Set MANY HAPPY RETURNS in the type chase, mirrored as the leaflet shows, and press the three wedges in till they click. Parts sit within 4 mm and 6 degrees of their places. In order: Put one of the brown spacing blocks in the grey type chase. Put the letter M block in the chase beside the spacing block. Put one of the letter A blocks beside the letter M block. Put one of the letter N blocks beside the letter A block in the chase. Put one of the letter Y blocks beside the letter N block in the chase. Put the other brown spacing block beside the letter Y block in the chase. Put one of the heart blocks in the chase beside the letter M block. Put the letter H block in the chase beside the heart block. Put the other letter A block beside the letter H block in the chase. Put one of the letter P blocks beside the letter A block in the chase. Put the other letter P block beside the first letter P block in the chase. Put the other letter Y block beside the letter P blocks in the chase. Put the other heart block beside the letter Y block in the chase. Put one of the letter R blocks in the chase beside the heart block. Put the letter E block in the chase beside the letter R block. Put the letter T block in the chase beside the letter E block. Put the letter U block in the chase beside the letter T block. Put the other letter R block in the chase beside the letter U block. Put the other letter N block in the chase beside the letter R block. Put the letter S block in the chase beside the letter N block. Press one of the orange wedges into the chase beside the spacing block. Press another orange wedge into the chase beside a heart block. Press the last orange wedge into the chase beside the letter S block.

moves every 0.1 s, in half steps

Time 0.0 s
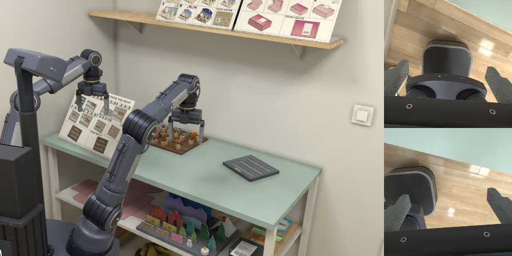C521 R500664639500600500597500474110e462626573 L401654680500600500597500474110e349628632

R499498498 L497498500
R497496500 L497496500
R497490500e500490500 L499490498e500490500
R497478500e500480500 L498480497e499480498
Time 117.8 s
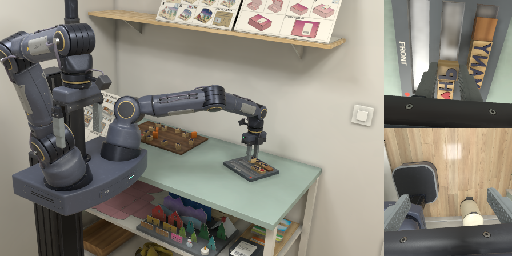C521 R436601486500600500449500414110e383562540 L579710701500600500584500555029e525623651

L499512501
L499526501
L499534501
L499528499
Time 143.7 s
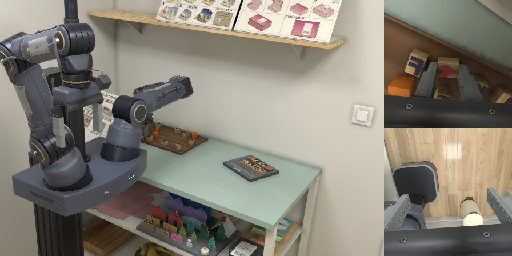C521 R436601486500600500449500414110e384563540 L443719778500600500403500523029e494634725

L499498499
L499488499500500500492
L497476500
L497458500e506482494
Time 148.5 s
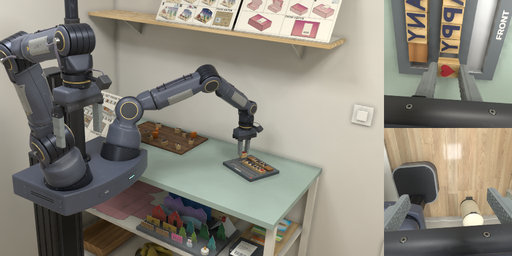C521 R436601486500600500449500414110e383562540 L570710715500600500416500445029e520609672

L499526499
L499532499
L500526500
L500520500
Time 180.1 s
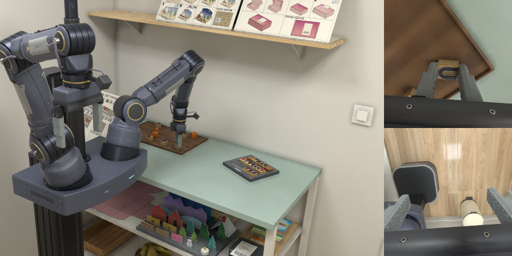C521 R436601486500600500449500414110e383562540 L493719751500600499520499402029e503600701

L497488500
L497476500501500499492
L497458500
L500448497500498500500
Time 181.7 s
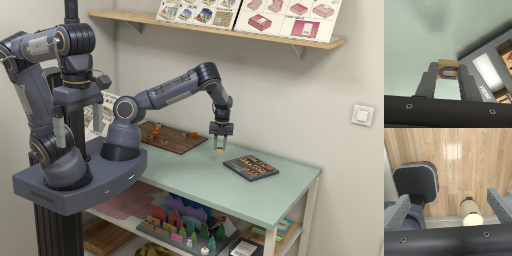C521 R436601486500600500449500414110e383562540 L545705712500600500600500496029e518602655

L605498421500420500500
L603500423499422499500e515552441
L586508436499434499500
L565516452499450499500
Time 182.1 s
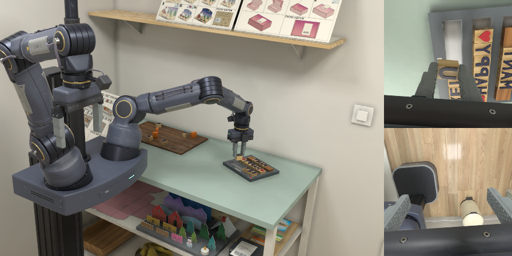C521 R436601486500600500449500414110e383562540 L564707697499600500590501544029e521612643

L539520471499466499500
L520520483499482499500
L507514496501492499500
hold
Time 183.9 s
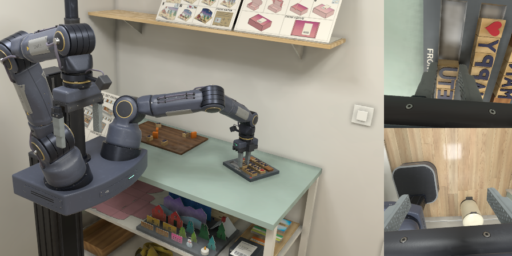C521 R436601486500600500449500414110e383562540 L569717694500600500584500555029e524621642

L500514500
L501508499
L500506497500500500510
L500502497500500500509
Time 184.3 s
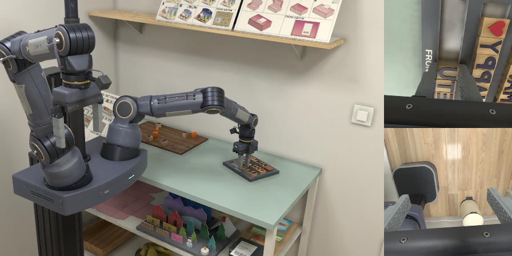C521 R436601486500600500449500414110e383562540 L569719694500600500584500555029e524622642

hold
hold
hold
hold
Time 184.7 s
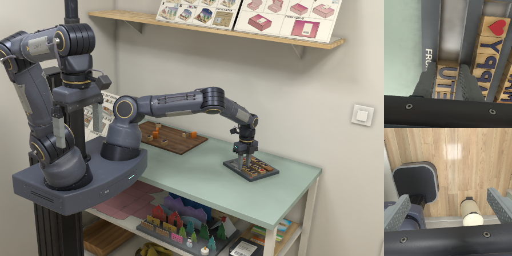C521 R436601486500600500449500414110e383562540 L569719694500600500584500555038e524622642

hold
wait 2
L499490501e499500496
L499478501e497494494
L497464500e494482494
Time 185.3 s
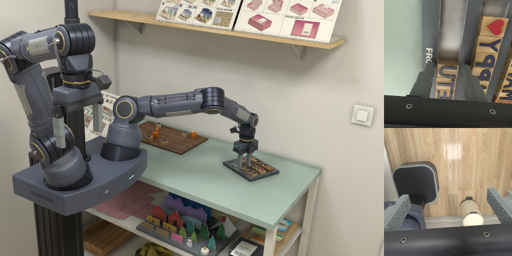C521 R436601486500600500449500414110e383562540 L569717694500600500584500555038e524622641

L494456503e492474494
L486456511499492499500e493472501
L468462525500482500500e493474501
L441474548500464500500e494474511
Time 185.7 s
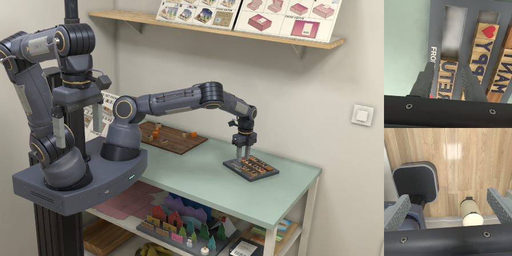C521 R436601486500600500449500414110e383562540 L566709696500600500580500559038e522616641

L414484569500450500500e497478523
L398494584500438500500e499482534
L394498586500436500500e504492541
L392498587500434500500e505496548
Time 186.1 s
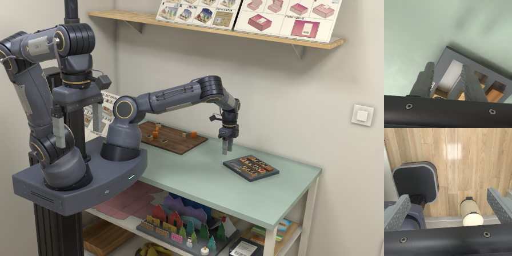C521 R436601486500600500449500414110e383562540 L548707712501600500551500586038e522612647

L391500586499436501500e505500557
L394498586500436500500e503502564
L394500586500436500500e503508569
L392498587501436501500e501514576
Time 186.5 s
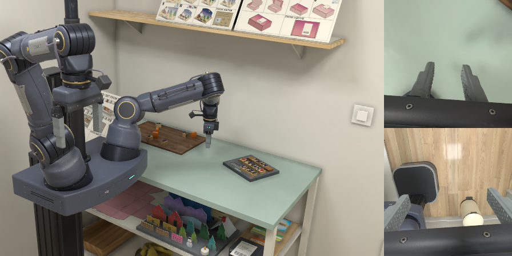C521 R436601486500600500449500414110e383562540 L526707729501600500507500600038e523612660

L392500584499436501500e497516583
L391500586500436500500e493518588
L394498586500436500500e487520590
L394498586501436501500e481524593
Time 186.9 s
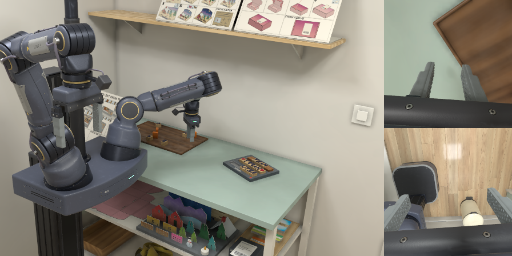C521 R436601486500600500449500414110e383562540 L505707747500600499463501593038e521616678

L392498587501436501500e474528597
L394496583500438500500e469528594
L392494584500436500500e460532597
L392494587500436500500e450532598
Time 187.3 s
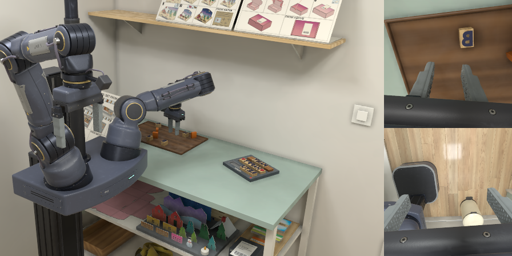C521 R436601486500600500449500414110e383562540 L483706764500600499425500567038e515622698

L397494583500438500500e445532592
L413494568501448499500
L430494554503460500500
L460496533501476501500
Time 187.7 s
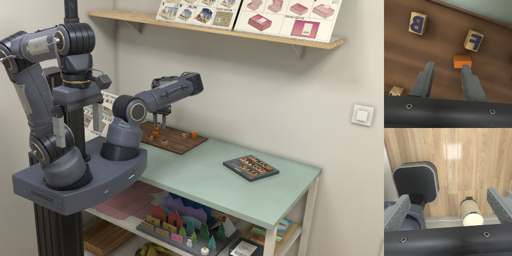C521 R436601486500600500449500414110e383562540 L465706779500600500406501535038e504627714

L476498518500486500500
hold
L494498503
L500498500
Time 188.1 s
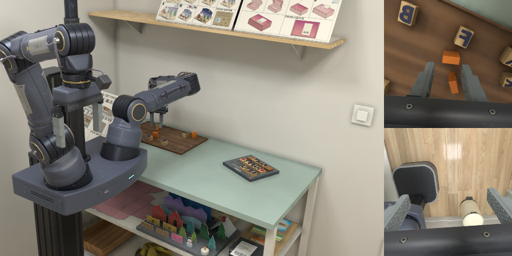C521 R436601486500600500449500414110e383562540 L462705781500600500404501529038e502628717

hold
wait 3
L500500497
hold
hold
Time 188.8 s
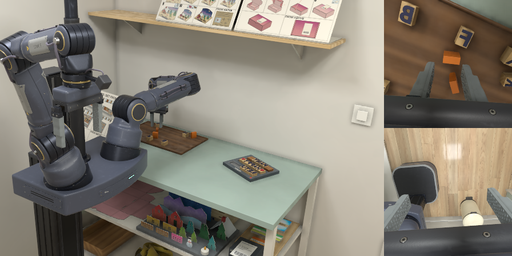C521 R436601486500600500449500414110e383562540 L462706781500600500404500529038e502628717

hold
B499500500
B491500500
B477501500
L493498501 B461502499
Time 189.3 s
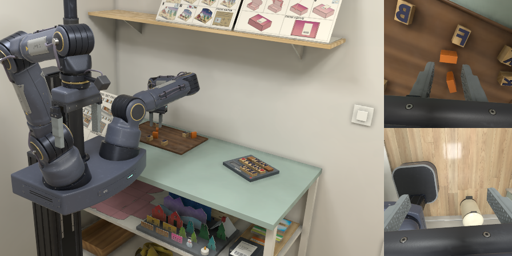C521 R434602488499600500449500414110e380562542 L460705783500600500404500529038e498628719

B449503499
B443503499
B445503500
B453503500
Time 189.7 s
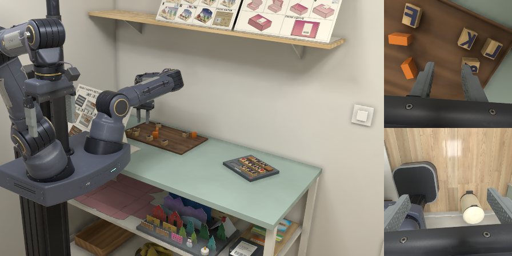C521 R414601501500600500448500414110e362562555 L441706795501600500404501529038e481628731

B468502500
B483501500
L504498496
hold
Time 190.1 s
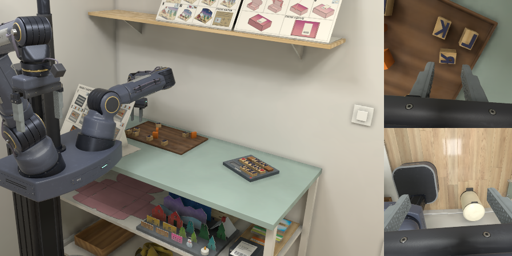C521 R407601506500600500449500414110e355562559 L434706800501600500404501529038e473628736

hold
hold
hold
hold
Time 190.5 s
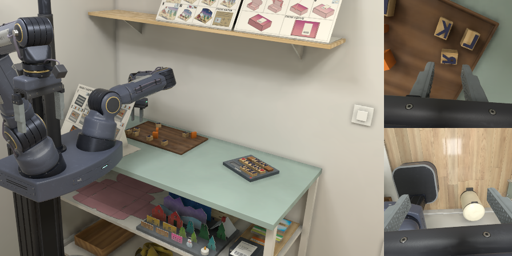C521 R407601505500600500449500414110e355562559 L434706800500600500404500529038e474628736

hold
L497508500
L494522500
L496538499
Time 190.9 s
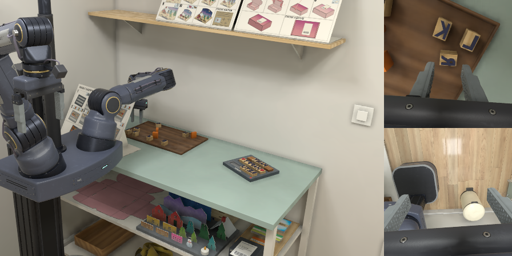C521 R407601505500600500449500414110e355562559 L434709800500600500404500529038e473629736

L497548497
L497544500
L497538500
L499524501501500501500
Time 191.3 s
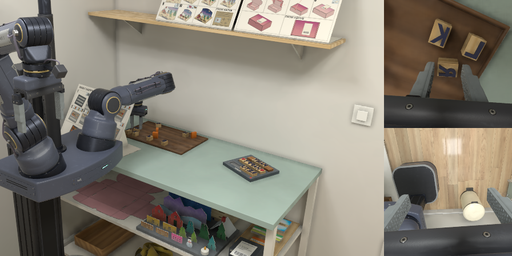C521 R407601505500600500449500414110e355562559 L434717800500600500404500529038e473633738

L500514497501500501485
L500504497
L499500499
hold
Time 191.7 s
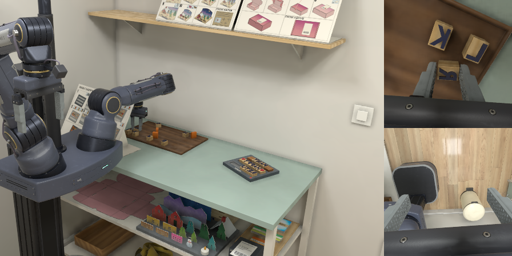C521 R407601505500600500449500414110e355562559 L434719800500600500404500529030e473634737

hold
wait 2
L499488499500500500492e503500497
L499476499e501492499
L500458500e503478494
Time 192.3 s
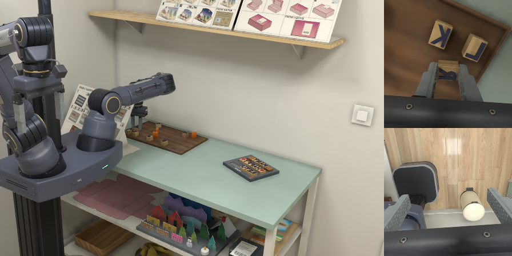C521 R407601505500600500449500414110e355562559 L434717800500600500404500529029e473634737

L501446499e503472494
L511450489499506499500
L527462476499514499500
L559478454500530500500
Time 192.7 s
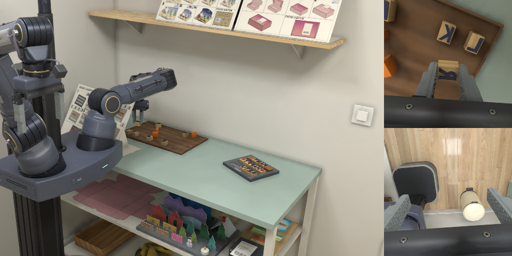C521 R407601505500600500449500414110e355562560 L437707798500600500406500533029e476628734

L586486433500542500500e555466422
L600492420500550500500e558468408
L605496415500554500500e554470400
L605498418500554500500e545470400
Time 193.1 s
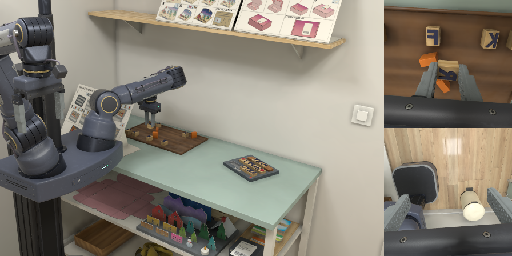C521 R407601505500600500449500414110e355562559 L456706783500600501422500563029e487621716

L606500417500552500500e535472404
L605500418499552501500e528476406
L606498417497554500500e523480406
L606498417499554499500
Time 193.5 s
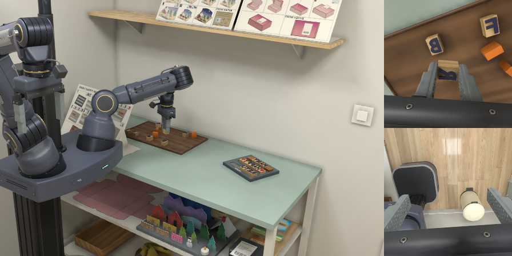C521 R408601505500600500449500414110e355562559 L478706766499600500451500587029e493616696

L606500417499552499500
L606500417500552500500e506488417
L603498420500552500500e504496421
L606498417499554499500e501498426
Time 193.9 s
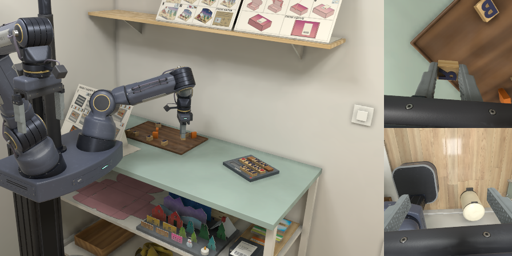C521 R407601505500600500449500414110e355562560 L500706749499600500486500599029e494613679

L606498417499554499500e500500436
L605500418500552500500e498504443
L609500417500554500500e498508449
L609500417499554499500e499514459
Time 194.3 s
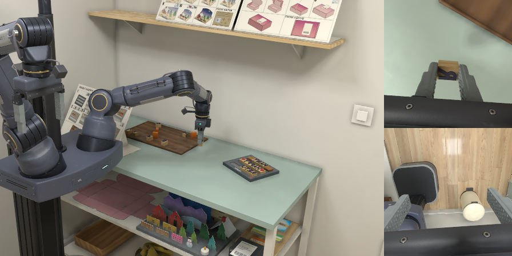C521 R407601505500600500449500414110e355562560 L522706732499600500524500597029e494614667

L605498418499554499500e501518466
L607498415499554499500e502524473
L605498418499552499500
L606500420499552499500
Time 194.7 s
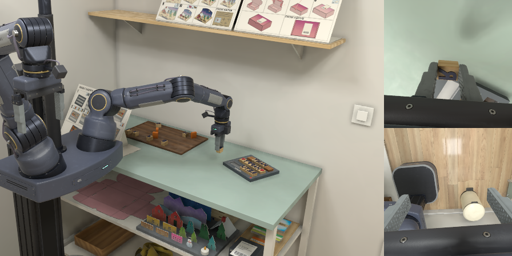C521 R407601505500600500449500414110e355562560 L544706715499600500559501581029e495619662

L603500422500550497500
L586508433500544497500
L566512447499534499500
L539520471500520500500
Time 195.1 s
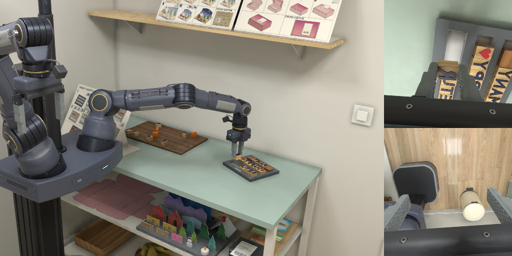C521 R407601505500600500449500414110e355562560 L563707701500600500581500559029e497626664

L520520483500510500500
L507512493
L501504499499502499500
hold
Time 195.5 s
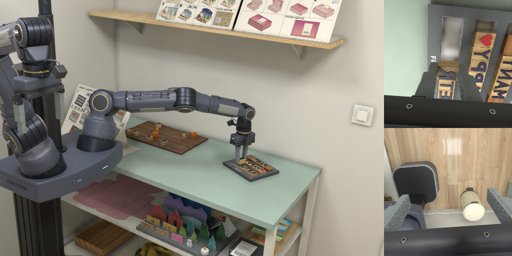C521 R407601505500600500449500414110e355562560 L566710698500600500584500554029e498630666

hold
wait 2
L496496501
hold
hold
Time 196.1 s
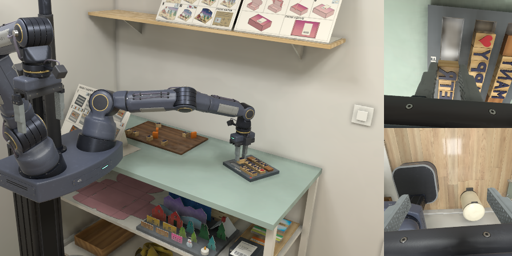C521 R407601505500600500449500414110e355562560 L565710699500600500584500554029e498630666

L499498501
hold
hold
L499514501
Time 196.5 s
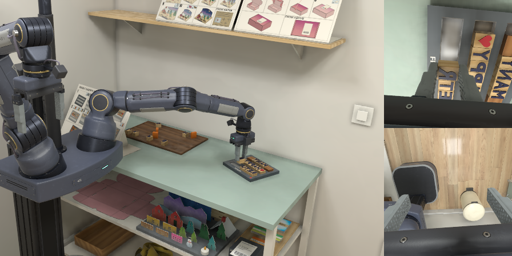C521 R407601505500600500449500414110e355562560 L565710699500600500584500554029e498630666

L500528503e503526503
L500532503e503530503
L499526501
L499520499
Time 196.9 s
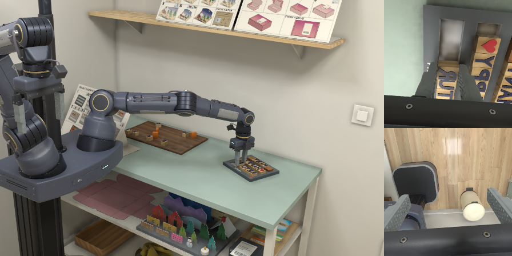C521 R407601505500600500449500414110e355562560 L566717699500600500584500554029e498634666

L499514499
L501508499
L500504500500500500510
L499500499500500500509
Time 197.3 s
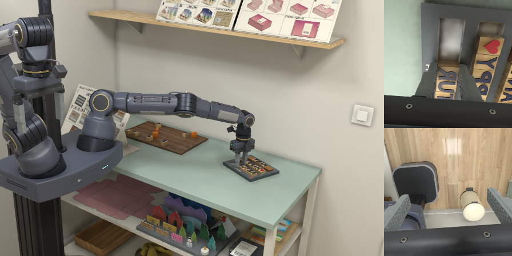C521 R407601505500600500449500414110e355562560 L566719699500600500584500554029e498636667

L499500499
hold
hold
hold
L497496500
